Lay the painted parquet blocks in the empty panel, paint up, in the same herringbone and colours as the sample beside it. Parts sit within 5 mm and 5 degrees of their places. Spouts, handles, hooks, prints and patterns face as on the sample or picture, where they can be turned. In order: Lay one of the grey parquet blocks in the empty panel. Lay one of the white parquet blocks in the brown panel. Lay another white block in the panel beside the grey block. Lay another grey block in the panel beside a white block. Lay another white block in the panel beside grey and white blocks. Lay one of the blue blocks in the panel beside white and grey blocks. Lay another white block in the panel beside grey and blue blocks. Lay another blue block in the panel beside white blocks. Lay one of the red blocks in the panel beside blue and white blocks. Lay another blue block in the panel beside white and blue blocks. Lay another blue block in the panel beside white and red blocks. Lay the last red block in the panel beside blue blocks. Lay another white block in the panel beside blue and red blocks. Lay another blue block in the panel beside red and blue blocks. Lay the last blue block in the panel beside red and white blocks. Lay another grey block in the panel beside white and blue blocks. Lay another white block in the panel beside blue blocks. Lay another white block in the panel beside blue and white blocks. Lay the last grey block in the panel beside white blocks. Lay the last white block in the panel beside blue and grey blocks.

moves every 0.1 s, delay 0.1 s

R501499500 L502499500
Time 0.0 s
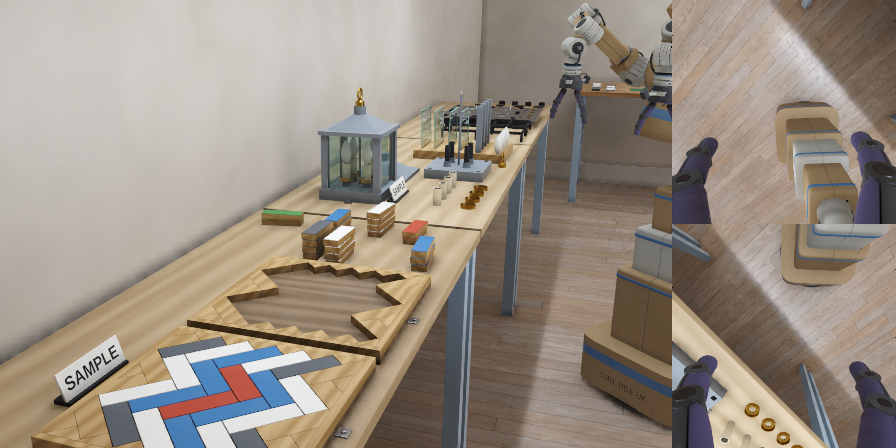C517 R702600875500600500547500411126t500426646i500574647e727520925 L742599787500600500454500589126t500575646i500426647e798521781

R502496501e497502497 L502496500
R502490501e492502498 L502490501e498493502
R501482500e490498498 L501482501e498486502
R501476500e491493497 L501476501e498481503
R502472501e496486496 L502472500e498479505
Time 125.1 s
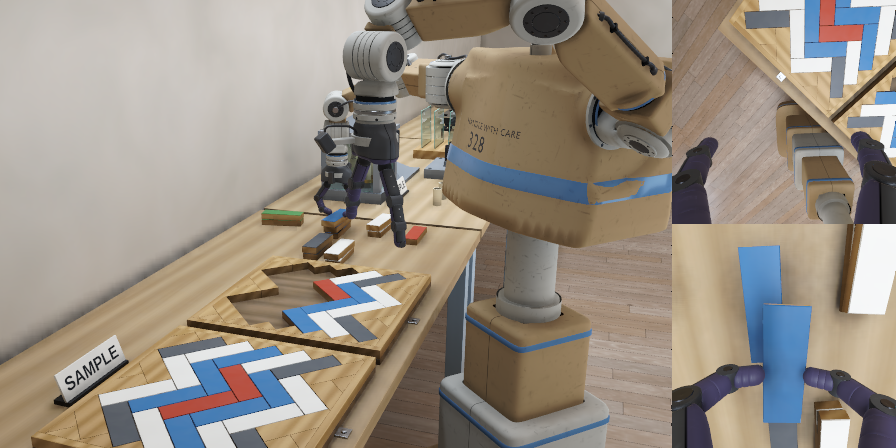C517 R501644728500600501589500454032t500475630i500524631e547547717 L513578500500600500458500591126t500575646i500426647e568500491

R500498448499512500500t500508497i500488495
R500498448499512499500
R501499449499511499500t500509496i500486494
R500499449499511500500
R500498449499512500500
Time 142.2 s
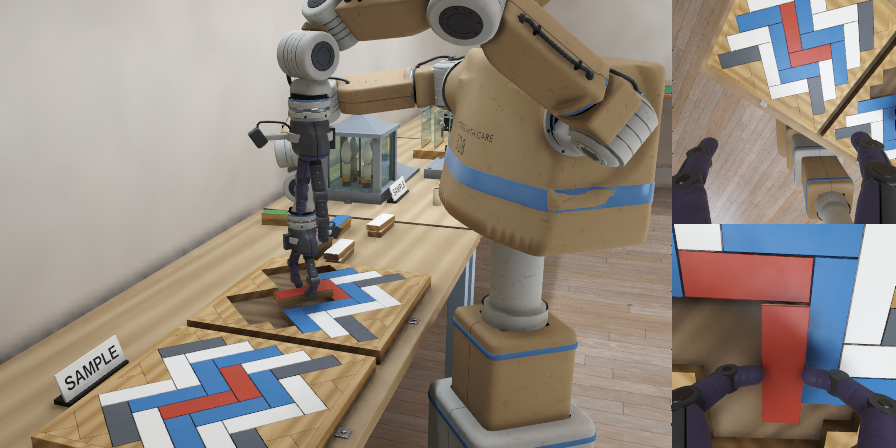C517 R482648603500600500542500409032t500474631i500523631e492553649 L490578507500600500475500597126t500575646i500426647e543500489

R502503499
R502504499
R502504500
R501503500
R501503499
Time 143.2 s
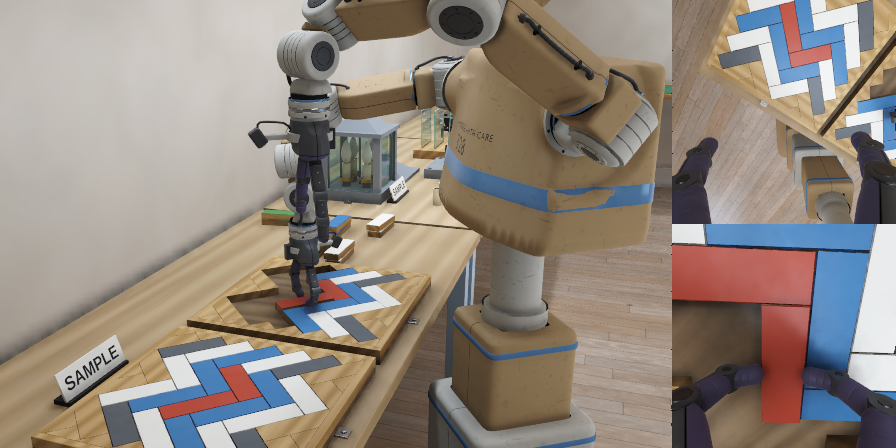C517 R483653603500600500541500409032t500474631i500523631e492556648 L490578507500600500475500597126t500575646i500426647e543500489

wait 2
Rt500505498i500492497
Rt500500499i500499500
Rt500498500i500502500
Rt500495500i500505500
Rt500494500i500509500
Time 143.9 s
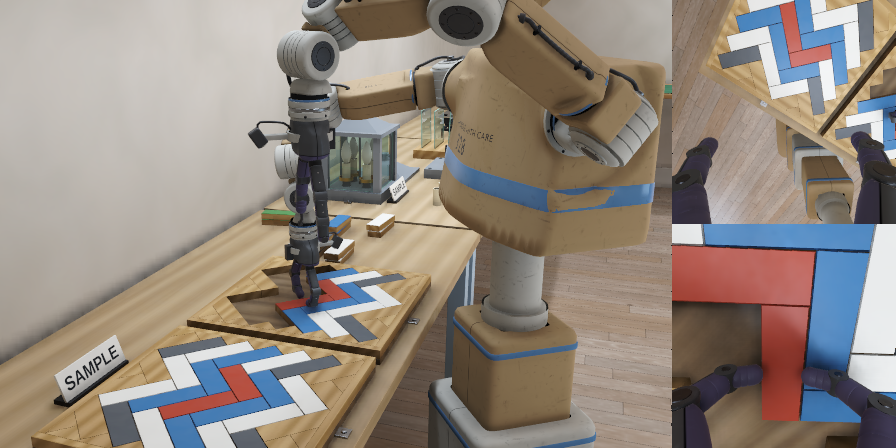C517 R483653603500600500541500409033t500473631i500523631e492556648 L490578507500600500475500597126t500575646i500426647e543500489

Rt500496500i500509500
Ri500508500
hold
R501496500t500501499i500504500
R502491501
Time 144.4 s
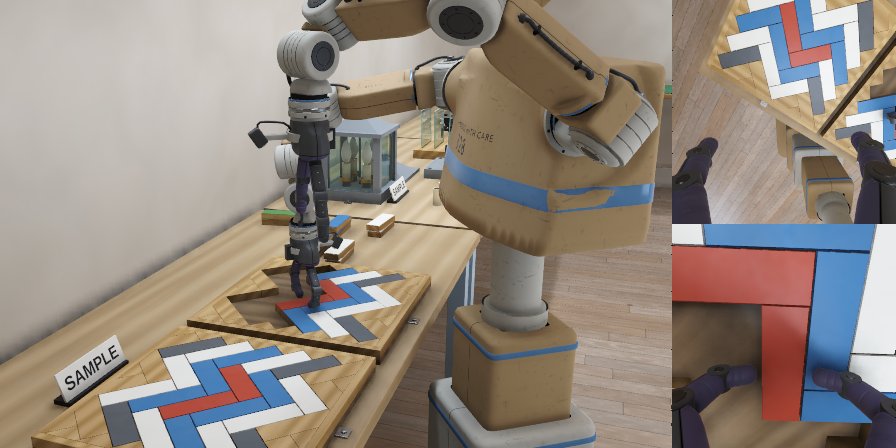C517 R483653603500600500541500409048t500468631i500533630e492556648 L490578507500600500475500597126t500575646i500426647e543500489

R504487508500498500500i500499501
R507486519500497500500i500497500
R511488531500496500500
R515493541500494500500i500497500
R517497548500493500500e512493544
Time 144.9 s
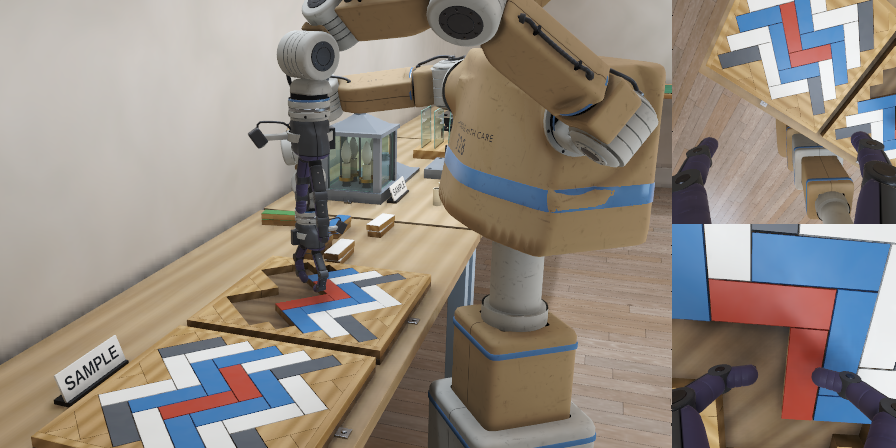C517 R487647613500600500546500411046t500469630i500532630e493553658 L490578507500600500475500597126t500575646i500426647e543500489

R517497550501493500500i500499500
R517497548501493499500
R518497549500493499500
R517497548500493500500
R517497549501493500500
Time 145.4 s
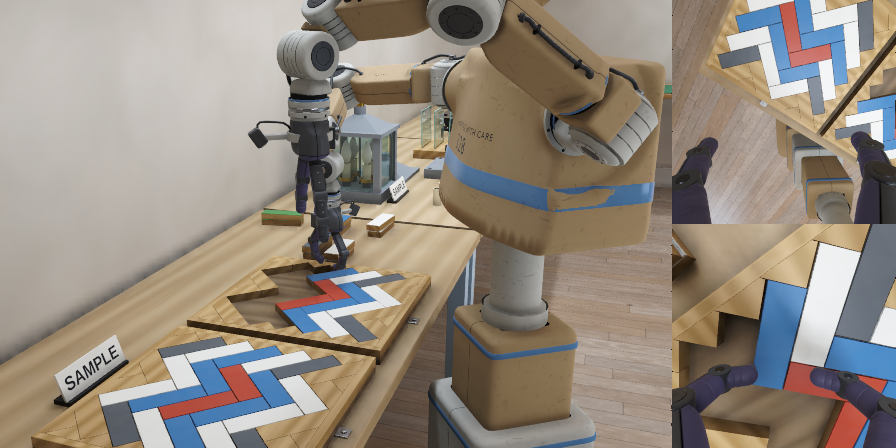C517 R496646641500600499557500418045t500469630i500530630e504550683 L490578508500600500475500597126t500575646i500426647e543500489

R517497549501493500500
R517498549500493500500
R517498549500492500500
R518498550501492500500
R517498548501493500500
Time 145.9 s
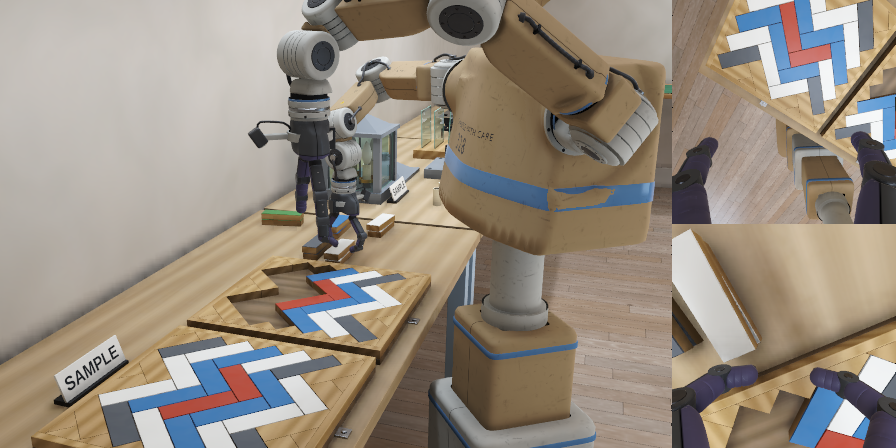C517 R505646668500600499569500427045t500469630i500530630e528548705 L490578508500600500475500597126t500575646i500426647e543500489

R517498550501493500500
R517498548501493500500e545501512
R517497550500492500500
R517498548500492500500
R518498549501493500500
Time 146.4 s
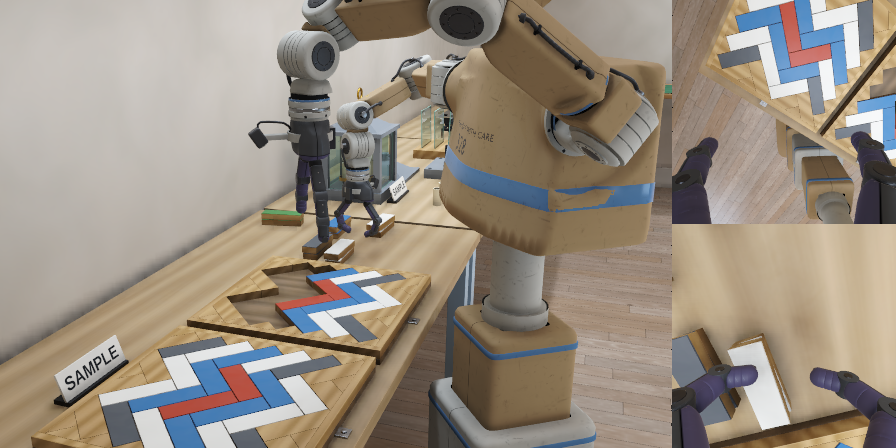C517 R515645696500600499578499437045t500469630i500530630e555548714 L490578508500600500475500597126t500575646i500426647e543500489

R516497548501493500500
R517497549501492500500
R516498548501492501500
R517498549501493501500e509498501
R517498547501493500500e502500501
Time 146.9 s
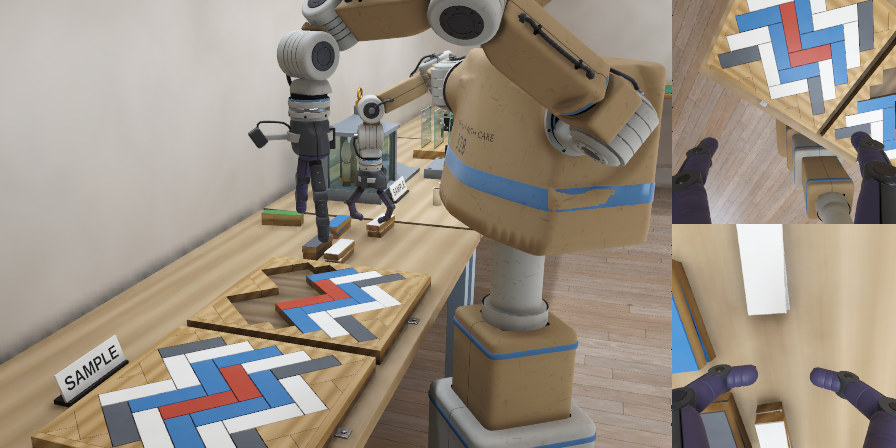C517 R524645723500600499586499449045t500469630i500530630e568545715 L490578508500600500475500597126t500575646i500426647e543500489

R517498547501493500500e496498500
R514500540501494500500e490499499
R511502531501495500500e488502501
R508504522501496500500
R504506510
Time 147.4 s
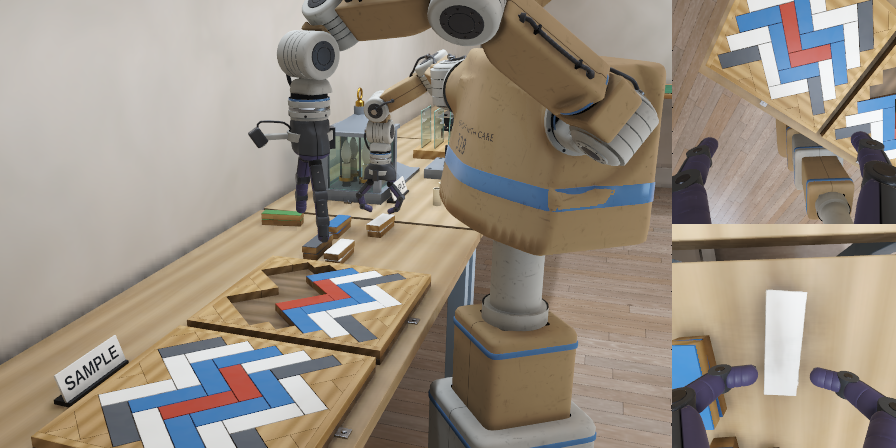C517 R532646745500600499591499458045t500469630i500530630e566545715 L490578508500600500475500597126t500575646i500426647e543500489

R502505504
hold
hold
hold
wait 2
R501498498
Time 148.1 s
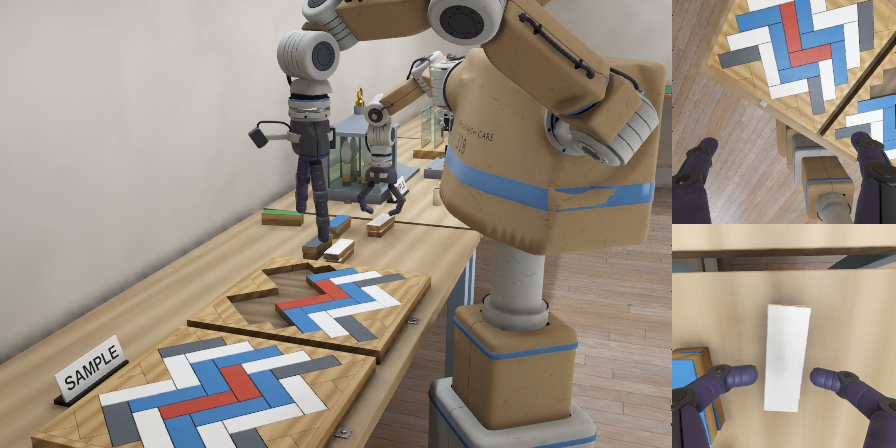C517 R532648747501600500591499459045t500469630i500530630e564546715 L490578508500600500475500597126t500575646i500426647e543500489

hold
R502498498
hold
hold
R501504499500502501500
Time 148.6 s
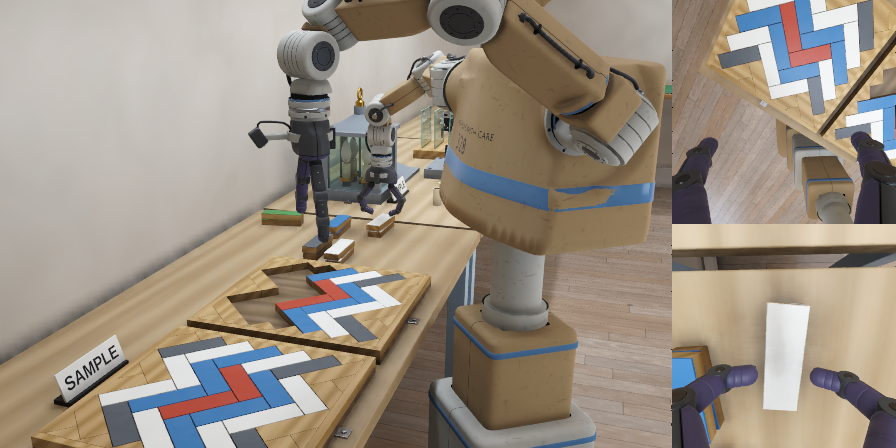C517 R532648747500600500591500459045t500469630i500530630e564546715 L490578508500600500475500597126t500575646i500426647e543500489

R501509499500503501500
R501509500500503500500
R501506500
R501502499
hold
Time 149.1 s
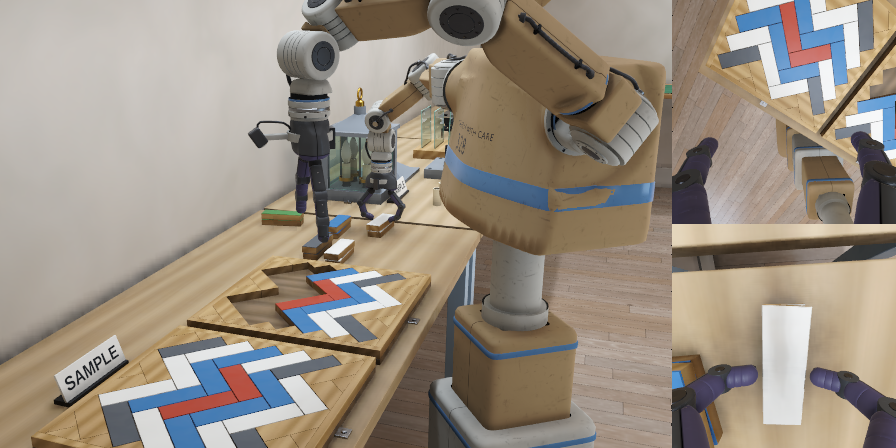C517 R532653747500600500590500456045t500469630i500530630e562547715 L490578508500600500475500597126t500575646i500426647e543500489

hold
Rt500507500i500495500
hold
Ri500495500
Rt500503500i500495500
Rt500499500i500498499
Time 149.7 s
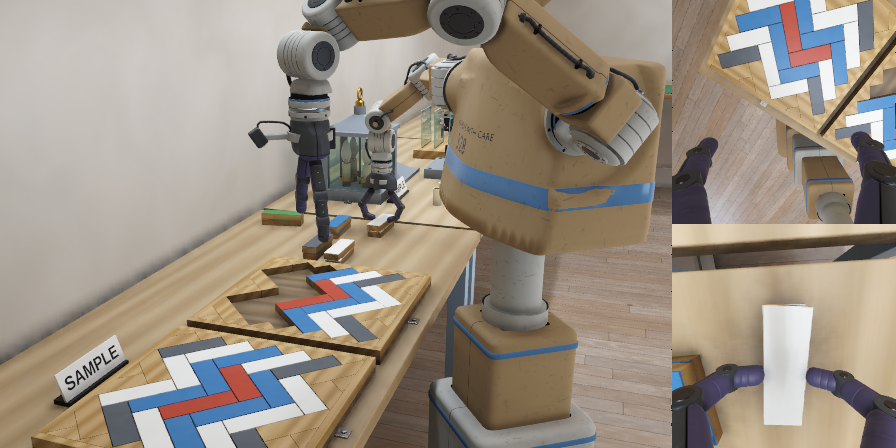C517 R532653747500600500590500456034t500475630i500526631e562548715 L490578508500600500475500597126t500575646i500426647e543500489

Rt500501499i500495498
R501498499
R500494497t500503499i500495499
R499490493500499500500
R495487482500497500500t500504499i500495499
R490486470500496501500i500494498
R487486460500494500500t500505498i500492497
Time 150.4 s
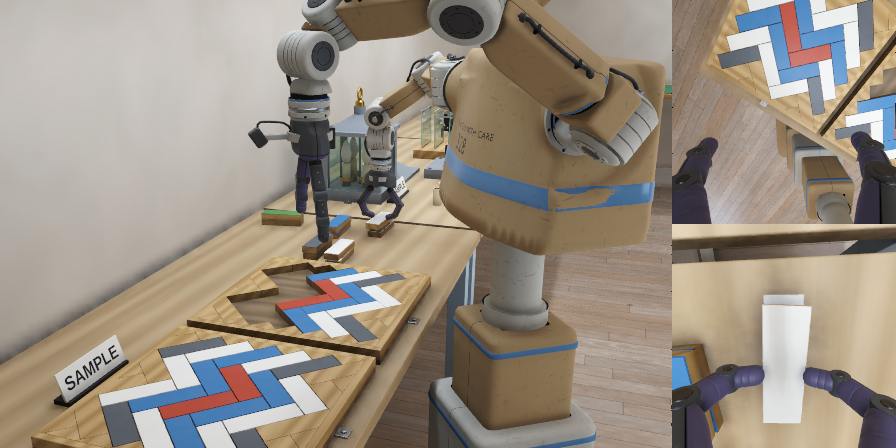C517 R531650743500600500591500458033t500475630i500524630e565546715 L490578508500600500475500597126t500575646i500426647e543500489

R484488453500492500500t500506498i500491497e504501501
R481490449500492500500i500490496
R482491449500493500500t500507497
R482493448499492500500t500508496i500488495
R482496447499491500500
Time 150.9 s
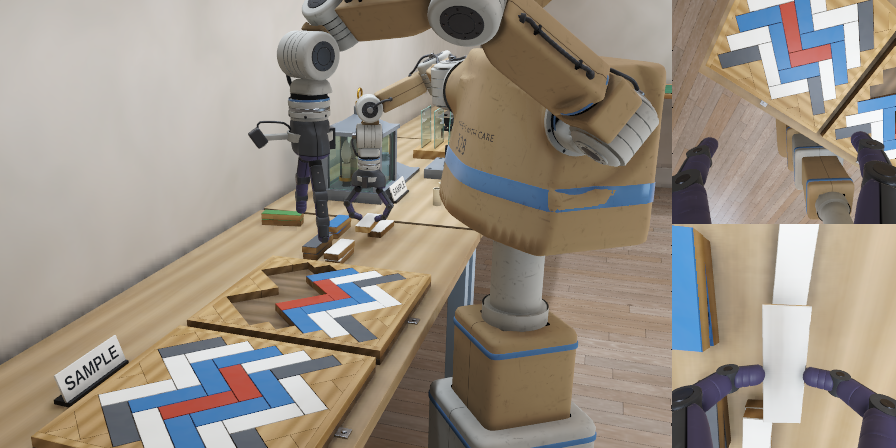C517 R521644718500600501595500470032t500475630i500524631e567545715 L490578508500600500475500597126t500575646i500426647e543500489

R482498448499492500500t500509496i500487495
R482498448499492500500i500486494
R482498448499492500500
R482498449499492500500
R482498449499492500500
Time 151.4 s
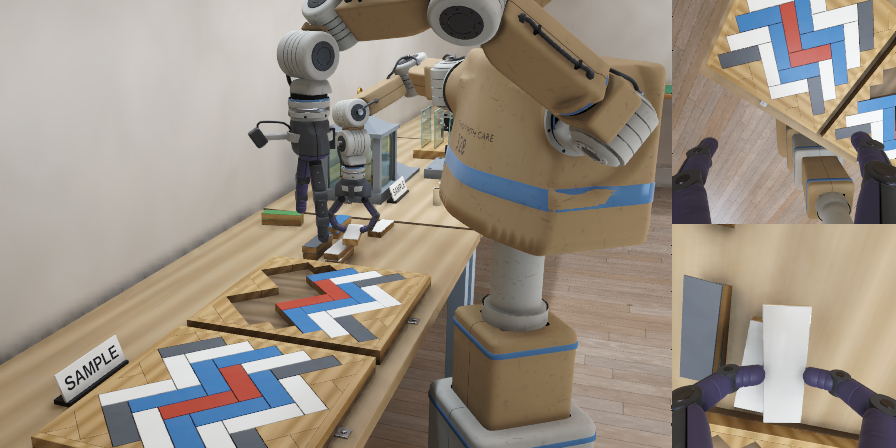C517 R510644690500600501599500485032t500475630i500524631e549546713 L490578508500600500475500597126t500575646i500426647e543500489

R481498448500492500500
R482498449500492500500e448501474
R482498448499492500500
R482498449499492500500
R482499447500492500500
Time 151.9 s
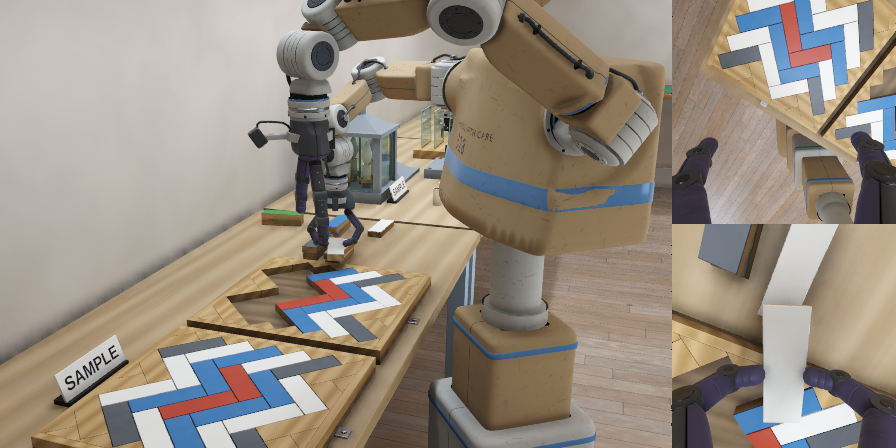C517 R498644662500600500600500501032t500475630i500524631e522548702 L490578507500600500475500597126t500575646i500426647e543500489

R482498448500492500500
R482498448499492500500
R482498448499492501500
R482498448500491501500
R482498448500492501500
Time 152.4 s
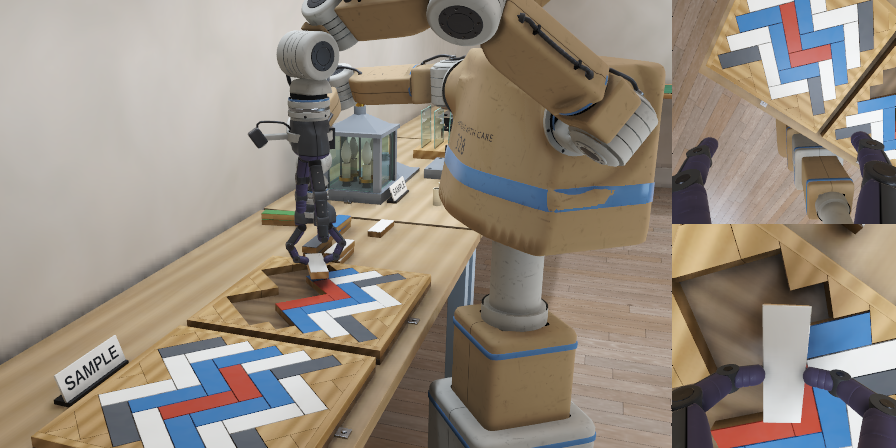C517 R487644634500600500599500516032t500475630i500524631e501550679 L490578507500600500475500597126t500575646i500426647e543500489

R482499449500492500500
R482498448500492500500e486499446
R482498448499492501500e490498445
R482498450499492501500
R484499454500493501500
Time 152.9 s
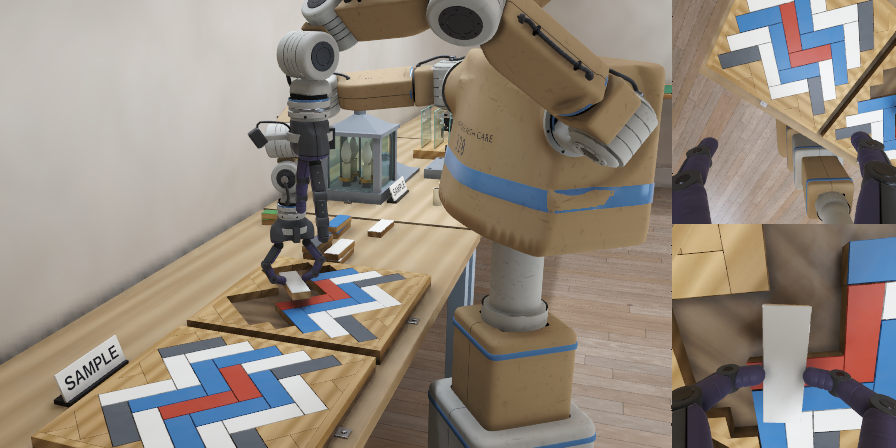C517 R477644608501600500596499530032t500475630i500524631e492550650 L490578507500600500475500597126t500575646i500426647e543500489

R487501462500494501500
R490503470499495501500
R494506483499497501500
R498507494
R500504499
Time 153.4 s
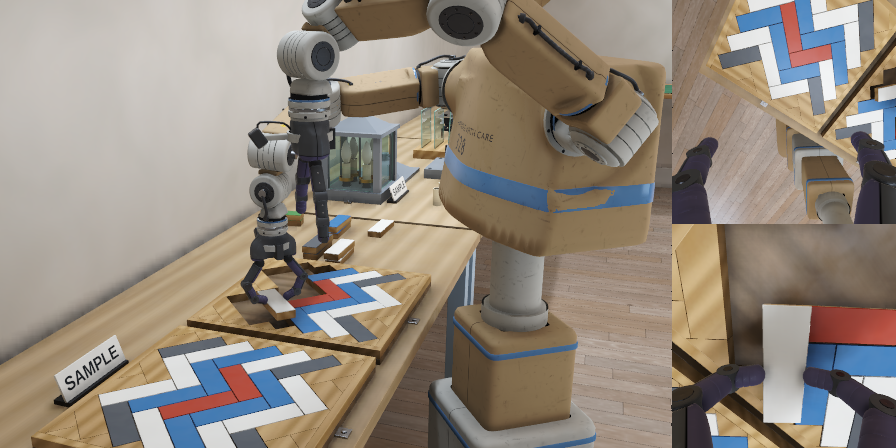C517 R469646586501600500591500541032t500475630i500524631e493552628 L490578507500600500475500597126t500575646i500426647e543500489

hold
R501498501500500501500
hold
hold
hold
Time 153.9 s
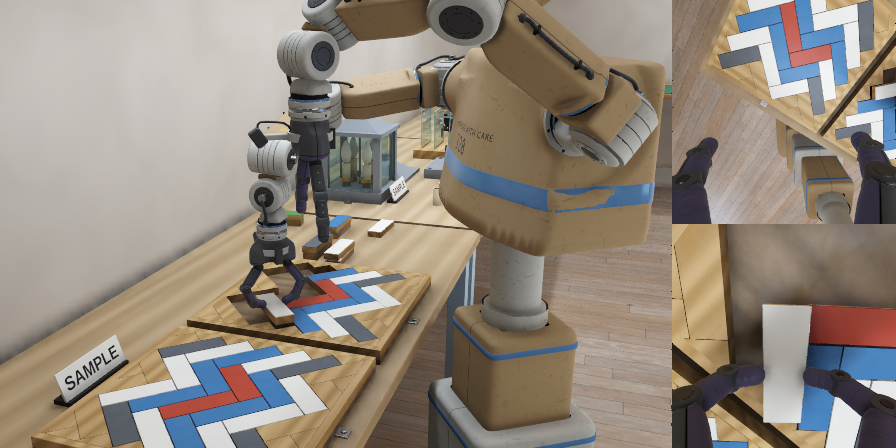C517 R468647586500600500591500541032t500475630i500524631e493553627 L490578507500600500475500597126t500575646i500426647e543500489

hold
hold
R502499502
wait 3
R502499501
R502501501
R502503501
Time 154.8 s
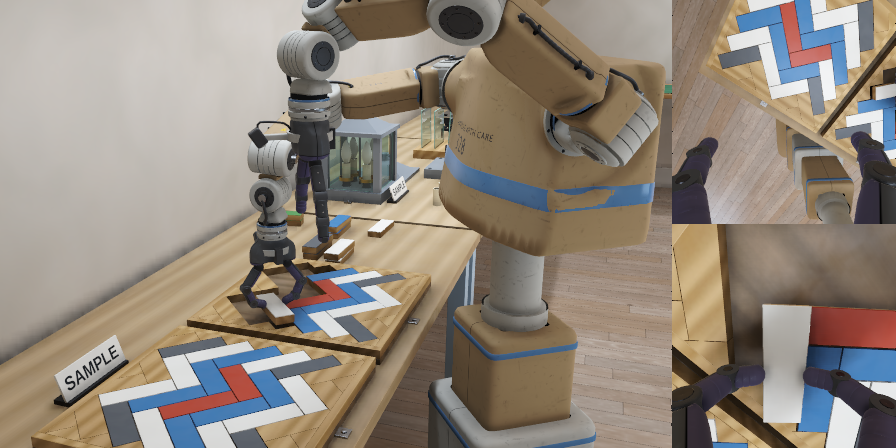C517 R468648586500600500591501541032t500475630i500524631e493553628 L490578507500600500475500597126t500575646i500426647e543500489

R502504500
R501504500
R501503501
R502503501
R502503500500500500500
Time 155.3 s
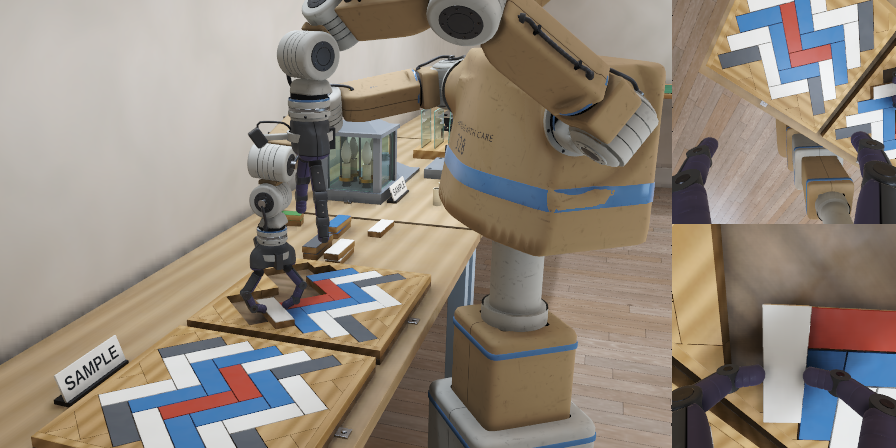C517 R468650586500600500591500541032t500475630i500524631e493555627 L490578507500600500475500597126t500575646i500426647e543500489

R502503500
R502503500
R502502500
R502500500
hold
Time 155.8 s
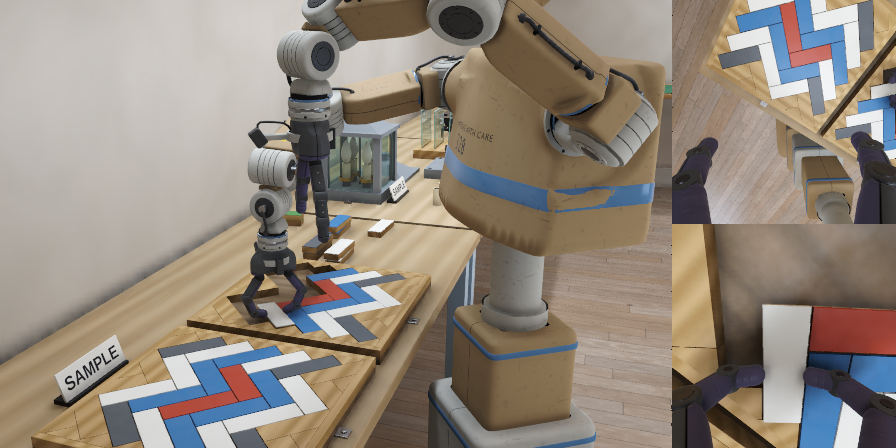C517 R468653586500600500591500541032t500475630i500524631e494556626 L490578507500600500475500597126t500575646i500426647e543500489

hold
Rt500505498i500493498
Rt500499500i500499500
Rt500498500i500502500
Rt500495500i500505500
Rt500494500i500507500
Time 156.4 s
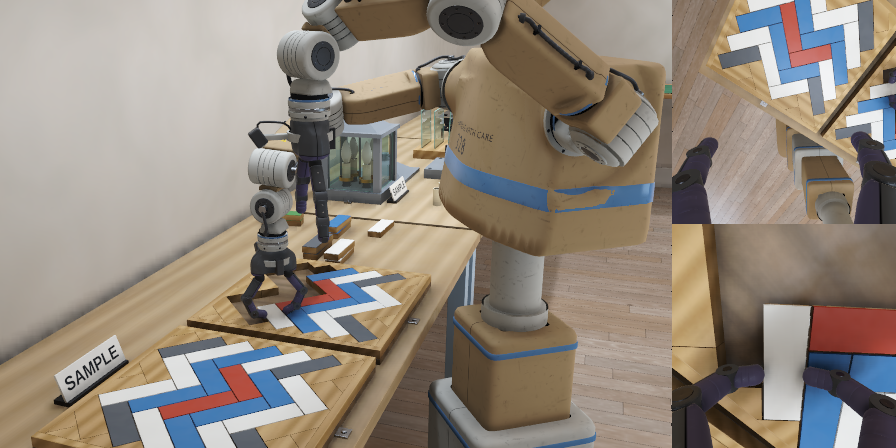C517 R469653586500600500591500541034t500474630i500525631e494556626 L490578507500600500475500597126t500575646i500426647e543500489

Ri500505500
hold
Ri500502500
R502496501
R502491503
R504487511500501500500
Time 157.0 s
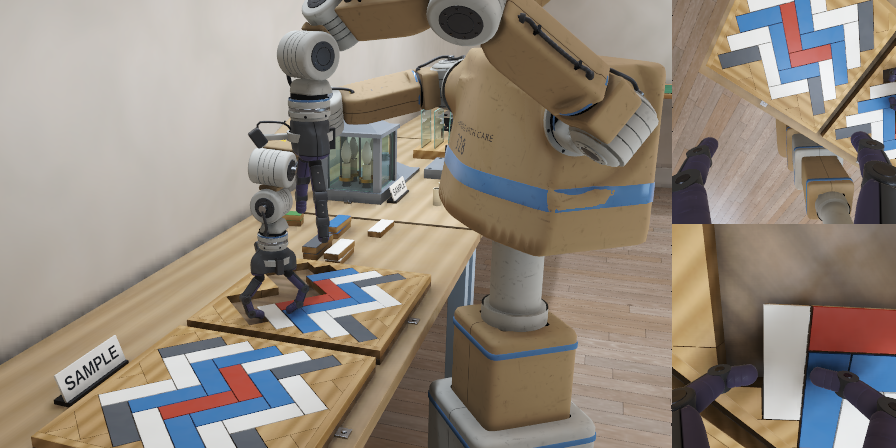C517 R469652586500600500591500541045t500469630i500531631e494556626 L490578507500600500475500597126t500575646i500426647e543500489

R506486523500503500500i500499500
R508488536500505500500
R510493547500507499500
R511497553500507499500
R511498554500507500500
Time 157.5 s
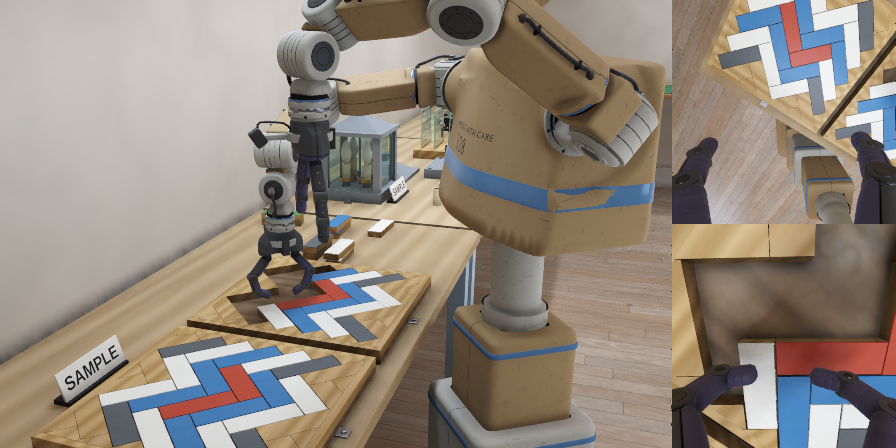C517 R472647601500600500594500534045t500469630i500530631e492552645 L490578507500600500475500597126t500575646i500426647e543500489

R512498555500508500500
R512497553500508499500
R511497554501507499500e516494544
R511497554501507500500e519493542
R511498553500508500500
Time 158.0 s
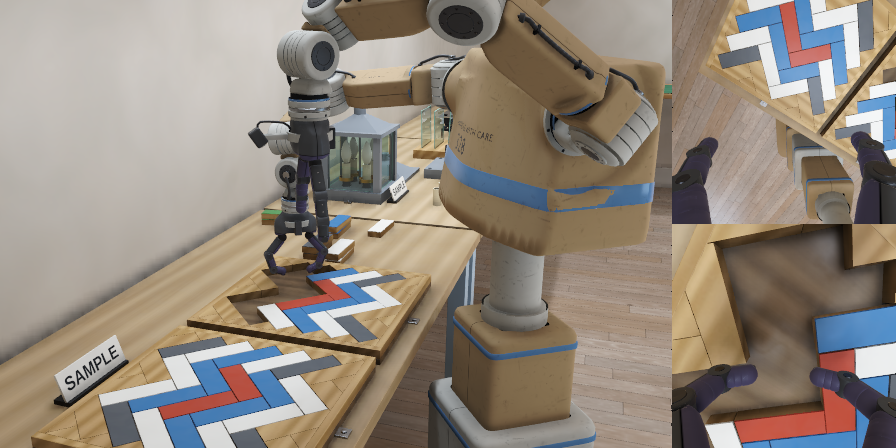C517 R478647631500600500598500521045t500469630i500530631e499550674 L490578508500600500475500597126t500575646i500426647e543500489

R512498554500508499500
R512497554501507499500
R511497554501507500500
R511497554500508500500
R511498553500508500500
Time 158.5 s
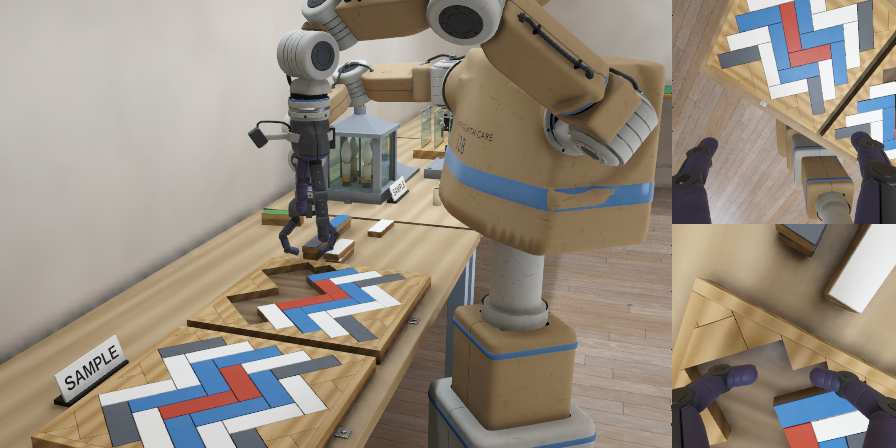C517 R484646662500600500600500506045t500469630i500530631e515548696 L490578508500600500475500597126t500575646i500426647e543500489

R512498554501507500500
R512497553501507500500
R511497553500508500500
R511498552501508500500
R511498553501507500500
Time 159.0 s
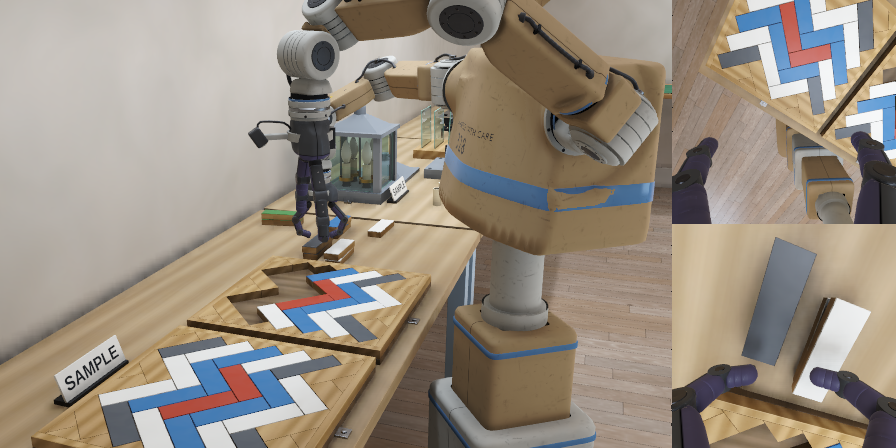C517 R490645691500600499600500492045t500469630i500530631e533547708 L490578508500600500475500597126t500575646i500426647e543500489

R511497553501507500500
R511497554501508501500
R511498553501508501500
R511498551501507500500
R511497550501507500500
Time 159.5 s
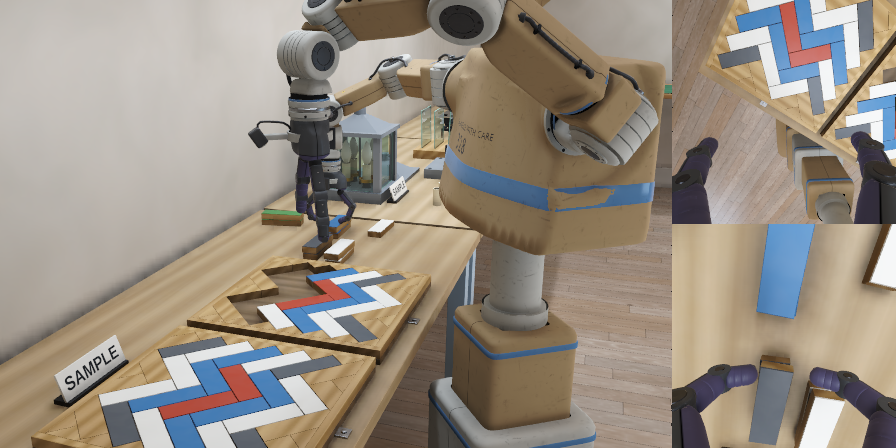C517 R496645722500600500597500477045t500469630i500530631e542547711 L490578508500600500475500597126t500575646i500426647e543500488

R510499546501506500500
R509502537501505500500
R505504525501504500500
R504506513
R503505504
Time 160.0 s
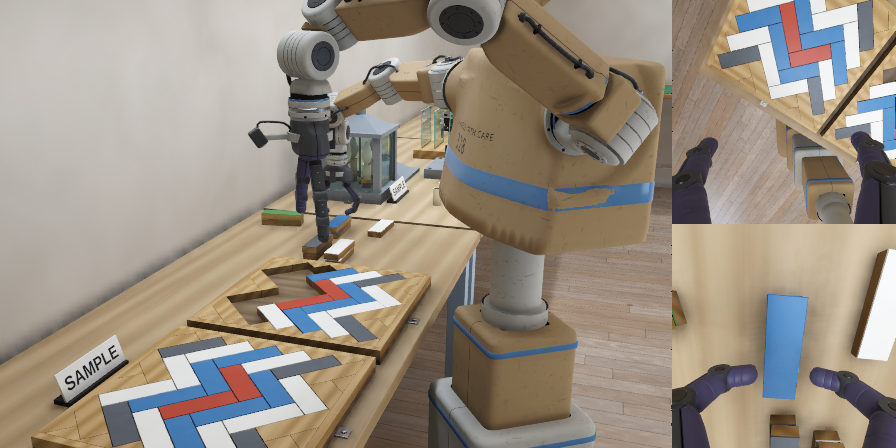C517 R501647744500600499594499467045t500469630i500530631e536550709 L490578508500600500475500597126t500575646i500426647e543500488

hold
hold
hold
R501498499
R501499499
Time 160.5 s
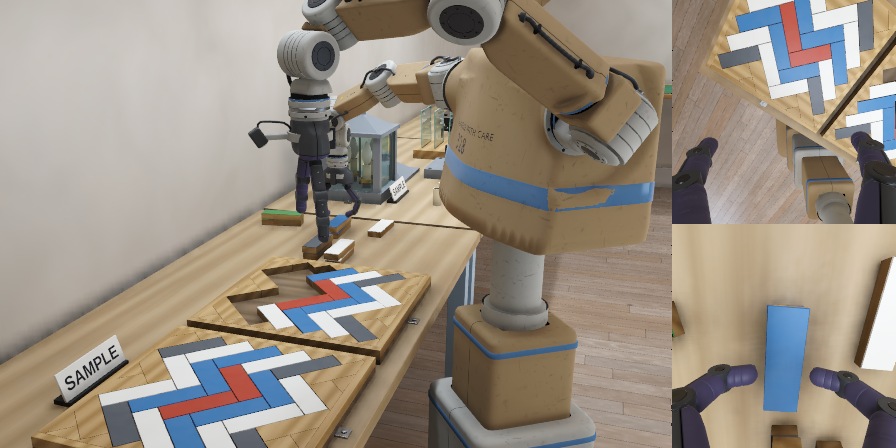C517 R501648745500600500594500467045t500469630i500530631e535551708 L490578508500600500475500597126t500575646i500426647e543500488

R501503499500502501500
R501508498500504501500
R501508498
R502506499500501500500
R502503498
